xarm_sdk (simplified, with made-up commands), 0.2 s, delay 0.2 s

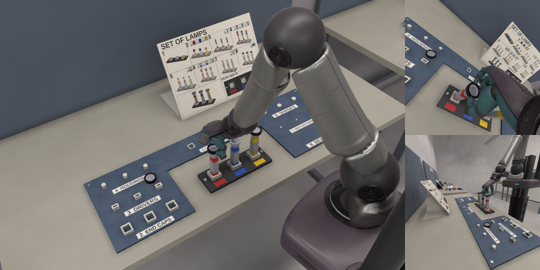R 486 51 126, 0 1 -100, 98 -18 0, 22, tips 16 21 107, 17 72 108, 6 45 63, -10 43 56, -22 42 51. Camera -89 574 962, 55 -46 -70, -67 -75 -3
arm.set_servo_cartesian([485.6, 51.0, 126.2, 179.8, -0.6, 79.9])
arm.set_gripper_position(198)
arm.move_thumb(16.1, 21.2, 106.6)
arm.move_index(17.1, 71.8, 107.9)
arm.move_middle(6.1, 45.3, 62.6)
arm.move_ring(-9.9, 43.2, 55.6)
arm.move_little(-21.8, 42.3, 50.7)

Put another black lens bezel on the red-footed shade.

arm.set_servo_cartesian([486.4, 51.4, 123.0, 176.7, -1.1, 79.9])
arm.set_gripper_position(65)
arm.move_thumb(17.1, 30.1, 104.0)
arm.move_index(18.6, 61.8, 103.9)
arm.move_middle(6.2, 45.4, 62.5)
arm.move_ring(-10.3, 42.6, 55.8)
arm.move_little(-21.4, 42.3, 50.6)
